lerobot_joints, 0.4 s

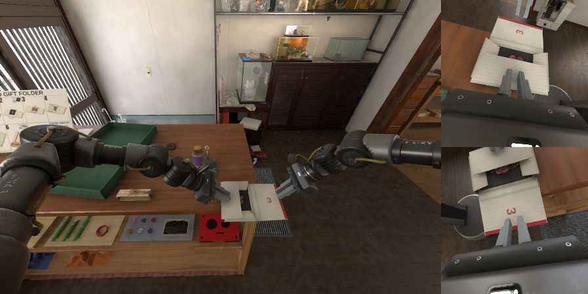R joints 102 32 -126 93 -29 30 -120, 551 -139 37, -10 57 -81, 98 18 0, 13. L joints 86 39 -110 111 -20 -1 -104, 507 55 33, 14 -76 -64, -98 -19 0, 13. Torso joints 646. Base. Camera 135 14 555, 78 13 -62, 17 -99 0
{"right_j1.pos": 101.7, "right_j2.pos": 31.7, "right_j3.pos": -125.6, "right_j4.pos": 92.6, "right_j5.pos": -29.4, "right_j6.pos": 29.7, "right_j7.pos": -119.8, "right_grip.pos": 12, "left_j1.pos": 85.6, "left_j2.pos": 38.7, "left_j3.pos": -109.5, "left_j4.pos": 111.2, "left_j5.pos": -20.5, "left_j6.pos": -0.8, "left_j7.pos": -103.7, "left_grip.pos": 12, "t1.pos": 646.3, "forward.pos": 0.0, "left.pos": 0.0, "turn_left.pos": 0.0}

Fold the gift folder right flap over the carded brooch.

{"right_j1.pos": 101.9, "right_j2.pos": 31.7, "right_j3.pos": -126.6, "right_j4.pos": 90.3, "right_j5.pos": -34.7, "right_j6.pos": 28.8, "right_j7.pos": -123.9, "right_grip.pos": 12, "left_j1.pos": 85.8, "left_j2.pos": 38.6, "left_j3.pos": -109.6, "left_j4.pos": 111.1, "left_j5.pos": -20.9, "left_j6.pos": -0.8, "left_j7.pos": -103.5, "left_grip.pos": 12, "t1.pos": 644.6, "forward.pos": -0.1, "left.pos": 0.0, "turn_left.pos": 0.0}
